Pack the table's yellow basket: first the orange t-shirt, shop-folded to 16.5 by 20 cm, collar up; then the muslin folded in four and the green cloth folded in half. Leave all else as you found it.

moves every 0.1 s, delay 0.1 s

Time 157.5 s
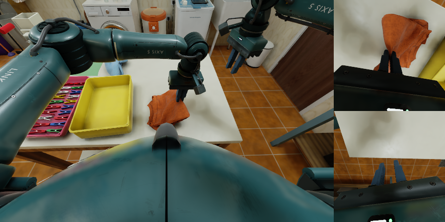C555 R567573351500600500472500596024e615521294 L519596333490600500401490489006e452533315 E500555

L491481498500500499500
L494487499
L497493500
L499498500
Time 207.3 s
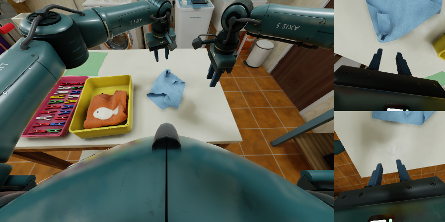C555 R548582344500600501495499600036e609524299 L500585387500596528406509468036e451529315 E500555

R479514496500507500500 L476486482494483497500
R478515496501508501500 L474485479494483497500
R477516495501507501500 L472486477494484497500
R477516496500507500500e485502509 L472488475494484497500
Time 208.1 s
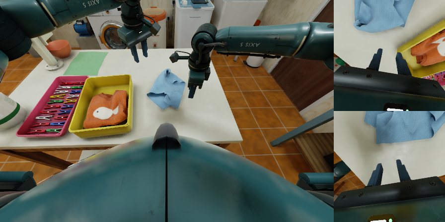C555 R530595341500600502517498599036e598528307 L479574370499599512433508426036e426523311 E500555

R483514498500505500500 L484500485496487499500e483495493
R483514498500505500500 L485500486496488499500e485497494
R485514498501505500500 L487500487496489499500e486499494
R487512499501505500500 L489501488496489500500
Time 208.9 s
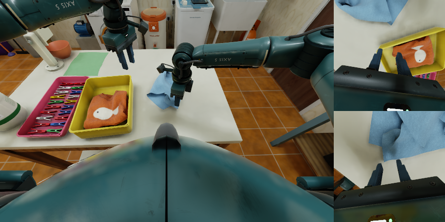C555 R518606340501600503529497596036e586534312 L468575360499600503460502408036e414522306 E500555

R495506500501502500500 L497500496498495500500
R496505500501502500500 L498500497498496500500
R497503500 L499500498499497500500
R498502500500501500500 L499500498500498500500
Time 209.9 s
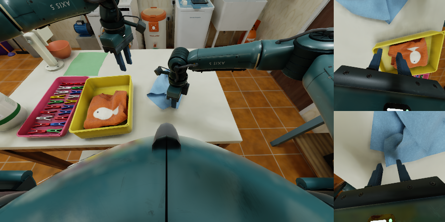C555 R516609340501600504533496594036e583536312 L467575358500600500468500405036e412522305 E500555

R503509499499503500500
R503509499499503501500
R502509498500503501500
R502508498500503500500
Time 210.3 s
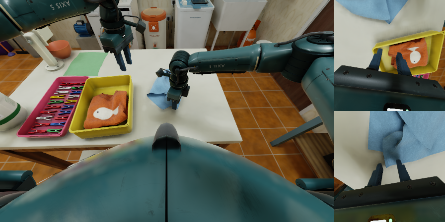C555 R517612339501600503536497593036e584537312 L467575358500600500468500405036e412522305 E500555

hold
hold
R500500500
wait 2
R500501500
R500503500
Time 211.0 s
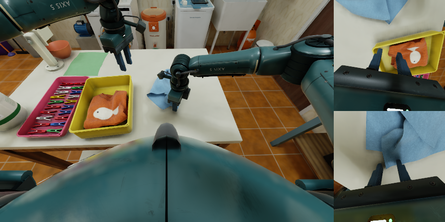C555 R517614339501600503539497592036e584538312 L467575358500600500468500405036e412522305 E500555

R500504500
R500503500
R500503500
R500503500
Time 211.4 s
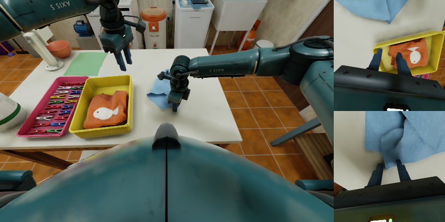C555 R518615339501600503539497592036e584539312 L467575358500600500468500405036e412522305 E500555

R500503500
R500503500
R500504500
R500503500
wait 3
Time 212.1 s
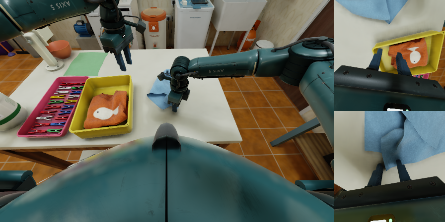C555 R517616339501600504539496592036e584539312 L467575358500600500468500405036e412522305 E500555

R500503500500500500464
hold
hold
hold
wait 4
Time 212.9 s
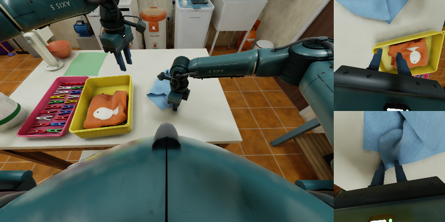C555 R517616339501600504539496592021e584539312 L467575358500600500468500405036e412522305 E500555

hold
hold
R501503500
hold
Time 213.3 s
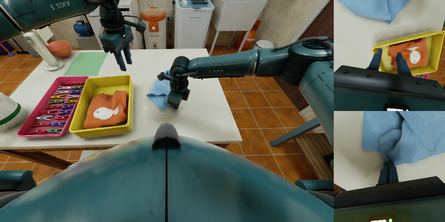C555 R517616339501600504539496592002e584539312 L467575358500600500468500405036e412522305 E500555

hold
hold
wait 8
R501502500499500500500 L500500500500499500500
R501500500499499500500
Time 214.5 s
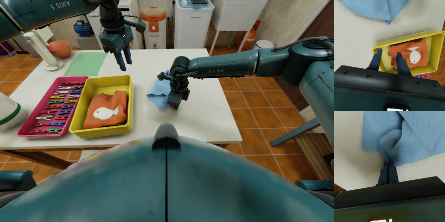C555 R517616339501600504539496592002e584539312 L467575358500600500468500405036e412522305 E500555

R502498500499498500500 L501501500499498500500
R503495500499498500500 L502501499499497500500
R506492500499497501500 L503501498500497500500
R509492499499496501500 L505502496500496500500
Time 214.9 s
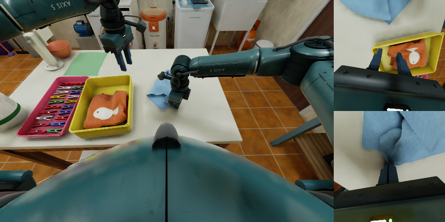C555 R518615339501600502537498593002e585539312 L467575357500600499470499404036e412522305 E500555

R515493498499493501500 L507503494500493500500
R519494497499491500500 L510505491500489500500
R528495496499489500500 L515507487500487500500
R534497495499487500500 L519510483500485501500
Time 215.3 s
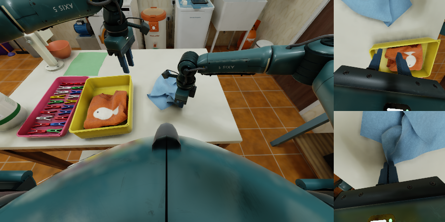C555 R523612338500600501530499595002e591537310 L469576355500600500478500403036e412523305 E500555

R537498495499487500500 L522513482500484501500
R535499496500488499500 L523515483500484500500
R532500497500488499500 L525520484500483500500
R530500497500488500500 L527524484500483500500
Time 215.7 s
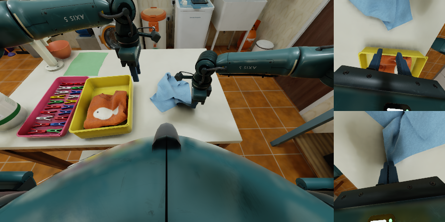C555 R538611336500600500510500599002e603536304 L478581348500600500502500400036e415524307 E500555

R526500497500490500500 L529527485500483500500
R521500497500491500500 L528527487500483500500
R516501498500493499500 L527529489500485500500
R513501499500495499500 L526529491501487500500
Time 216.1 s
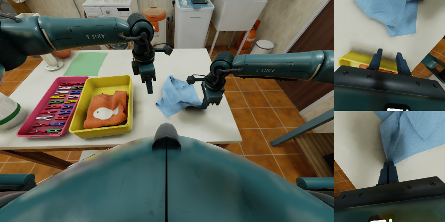C555 R549611335500600500495500600002e611535298 L490592341500600500527500404036e421528310 E500555

R509501500500496500500 L523526493501489500500
R506501500500497500500 L519522495501491500500
R503501500500498500500 L513516498501493500500
L508511499500496500500
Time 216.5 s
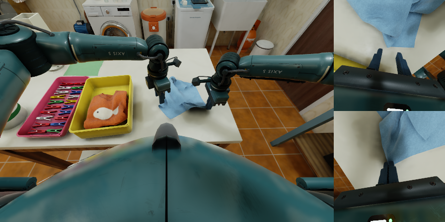C555 R553611334500600499489501599002e614535296 L500603338500600501542501409036e429534313 E500555

R500500500500499500500 L504505500500498500500
hold
hold
hold
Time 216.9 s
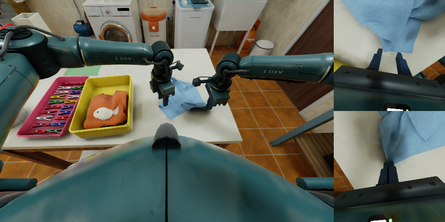C555 R553611334500600499488501599002e614535296 L502606338500600501546501411036e432535313 E500555

hold
hold
L499499500
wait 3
R500500500500500503500 L503500496500499500500
R500500500500500507500 L507501490
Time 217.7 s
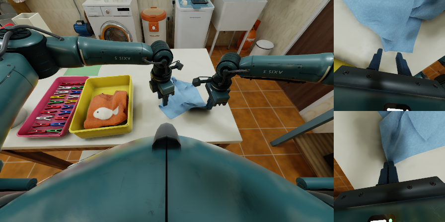C555 R553611334500600499488501599002e614535296 L502605338500600501546501411036e432535313 E500555

R501500499500500512500 L511503484500498500500e508496502
R501500499500500515500e517502483 L513505482500496501500e511498502
R501500500500500516500 L514505483500496501500
R500499501500500516500 L512507484500496501500
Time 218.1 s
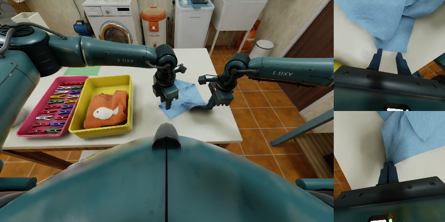C555 R553611334488599499488499599002e619536291 L505606333500600501548501412036e434534314 E500555

R501500500500500513500 L509509487501497500500
R501500500500500510500 L508510490501498500500
R500500500500500508500 L506512492501498500500
R500500500500500507500 L505514493501498501500
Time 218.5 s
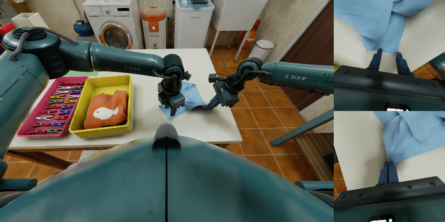C555 R553611334466594499488497599002e624539285 L510610327499600502553503415036e438536314 E500555

R501500500500500506500 L504512496
R501500500500500504500 L502509498500499500500
R500500500500500502500
L500502500
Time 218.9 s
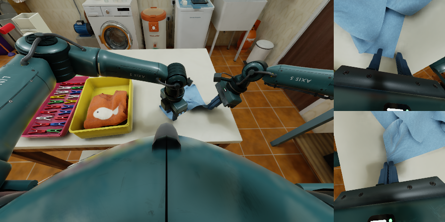C555 R553611334458591499489496599002e626540282 L512614325498600503554504416036e440539314 E500555

hold
hold
hold
L500504500
L500507500
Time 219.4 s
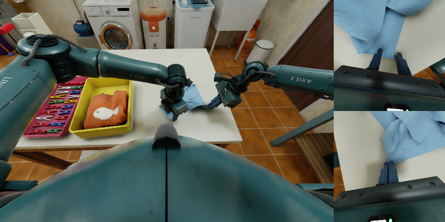C555 R553611334458591499489496599002e626540282 L512615325498600503555503416036e440539314 E500555

L500507500
L500504500
L500504500
L500503500
hold
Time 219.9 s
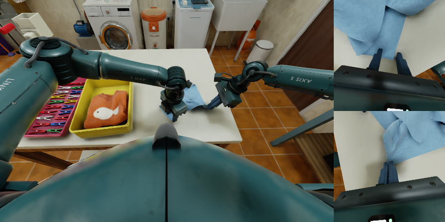C555 R553611334458591499489496599002e626540282 L512617325499600503555503416036e441540314 E500555

L500502500
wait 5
L500502500500500501464
hold
hold
hold
L499502499500500500500
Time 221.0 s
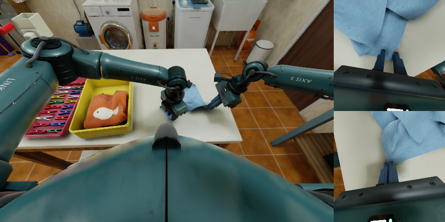C555 R553611334458591499489496599002e626540282 L512617325498600503555504416017e441540314 E500555

hold
hold
hold
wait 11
L500502499499501499500
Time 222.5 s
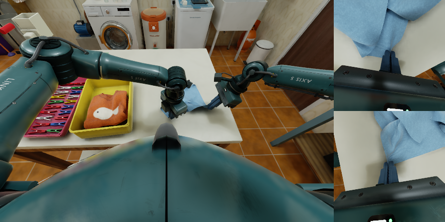C555 R553611334458591499489496599002e626540282 L512617325498600503555504416002e441540314 E500555

R500500499500500499500 L499502499499502499500
R500499499 L499501499499503499500
R500498498500500499500 L498498499499504499500
R500496498500500498500 L497495499499505498500
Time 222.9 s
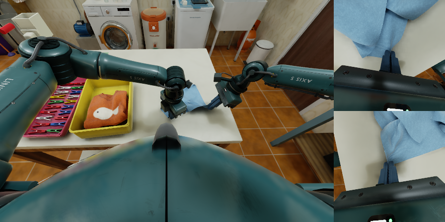C555 R553611334458591499489496599002e626540282 L512617325499600503552503415002e440540314 E500555

R500494497 L496491500499506497500
R499491496500500498500 L495487500499507497500
R500489495500501498500 L493484499499508497500
R500487495499501497500 L492482498499509497500
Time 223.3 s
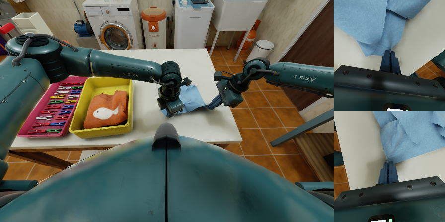C555 R553608333461592500489496599002e626539282 L510612324503600501544500410002e436539314 E500555

R499482494499501496500 L489476498499510496500
R498474493499501495500 L486470498500511495500
R499467491499502494500 L482463498501512495500
R498461491499502494500 L480457498501513495500
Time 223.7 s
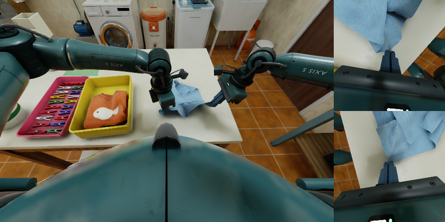C555 R553599330467594499491498600002e627535281 L505602324509600500530497405002e427534312 E500555

R498458491499502494500 L481455498501513496500
R498457491499502494500e497478502 L484455497501512496500
R499458492499502495500 L488456497501509497500
R499458493499501496500 L491457496500506498500e490479492
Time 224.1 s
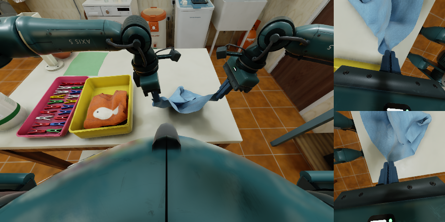C555 R552581326475597500495499600002e627527281 L497582323516599500513498401002e416526307 E500555

R499457494500501497500 L494457496500505499500
R499456494500501497500 L495457496501505499500
R498457494499501497500 L495458496501505499500
R498457495499501497500 L496458497500504500500
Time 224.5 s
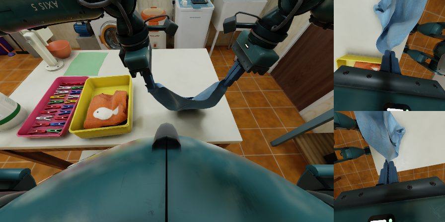C555 R552563323480598500496499600002e625520282 L494565321517598500505499400002e412518304 E500555

R499459496500501498500 L497460497500503500500
R500461497 L498462497
R501463497 L498463497
R500465498 L499465498
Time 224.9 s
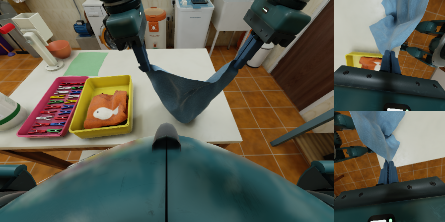C555 R552546321483598500498500600002e623513283 L493548320517598500502500400002e412511302 E500555

R500470498e494485500 L499470499e503484495
R500475499 L499475499
R500479499 L500480499
R500484500 L501484499
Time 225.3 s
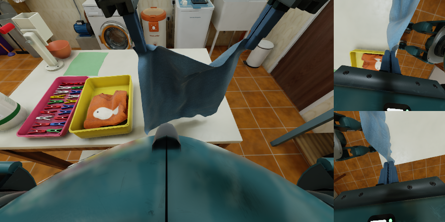C555 R552534321483598500498500600002e621508283 L492536320517599500502500400002e413505300 E500555

R500489500 L500490500
R500493500 L500493500
R500496500
L500499500
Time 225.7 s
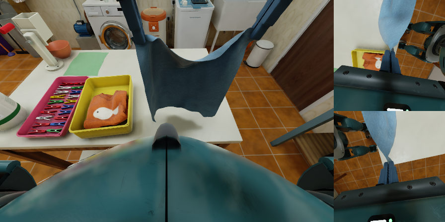C555 R552529320483598500498500600002e620506283 L493532319517599500502500400002e414502300 E500555

hold
hold
hold
hold
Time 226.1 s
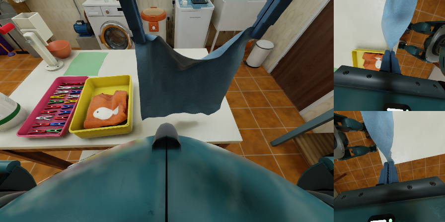C555 R552529321483598500498500600002e619505283 L493532319517599500502500400002e414502300 E500555

hold
hold
hold
hold
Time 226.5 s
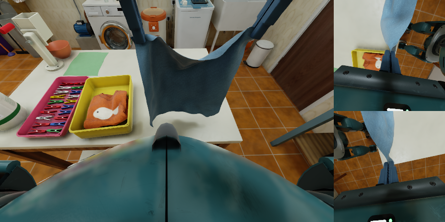C555 R552529321483598500498500600002e619506283 L493532319517599500502500400002e414502300 E500555

hold
hold
hold
hold
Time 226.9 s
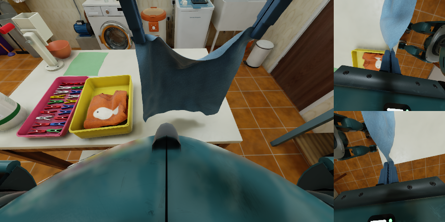C555 R552529321483598500498500600002e619506283 L493532319517599500502500400002e414502300 E500555

hold
hold
hold
hold
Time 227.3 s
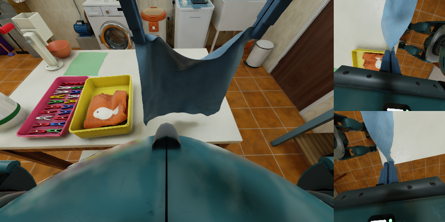C555 R552529321483598500498500600002e619506283 L493532319517599500502500400002e414502300 E500555

hold
hold
hold
hold
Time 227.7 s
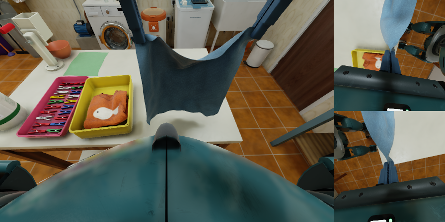C555 R552529321483598500498500600002e619506283 L493532319517599500502500400002e414502300 E500555

hold
hold
hold
hold
